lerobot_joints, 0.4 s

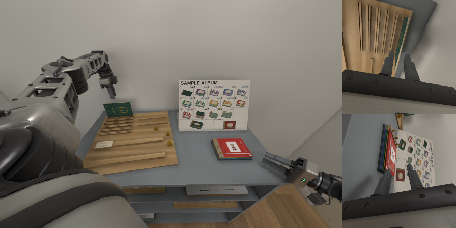R joints 71 23 -125 35 29 73 134, 570 -101 70, 12 98 -15, -14 17 98, 36. L joints 99 68 -107 25 99 -88 -87, 380 708 182, 2 2 -100, 70 72 3, 23. Torso joints 471. Base. Camera 109 53 508, 63 49 -60, 62 -79 0
{"right_j1.pos": 71.1, "right_j2.pos": 22.5, "right_j3.pos": -125.2, "right_j4.pos": 34.6, "right_j5.pos": 29.5, "right_j6.pos": 72.7, "right_j7.pos": 134.0, "right_grip.pos": 33, "left_j1.pos": 98.9, "left_j2.pos": 67.6, "left_j3.pos": -106.6, "left_j4.pos": 24.7, "left_j5.pos": 98.6, "left_j6.pos": -88.0, "left_j7.pos": -87.5, "left_grip.pos": 21, "t1.pos": 471.5, "forward.pos": 0.0, "left.pos": 0.0, "turn_left.pos": 0.0}

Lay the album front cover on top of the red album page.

{"right_j1.pos": 71.1, "right_j2.pos": 22.5, "right_j3.pos": -125.2, "right_j4.pos": 34.7, "right_j5.pos": 29.5, "right_j6.pos": 72.7, "right_j7.pos": 134.0, "right_grip.pos": 33, "left_j1.pos": 97.8, "left_j2.pos": 67.3, "left_j3.pos": -106.3, "left_j4.pos": 23.9, "left_j5.pos": 99.0, "left_j6.pos": -87.2, "left_j7.pos": -87.9, "left_grip.pos": 21, "t1.pos": 471.5, "forward.pos": 0.0, "left.pos": 0.0, "turn_left.pos": 0.0}
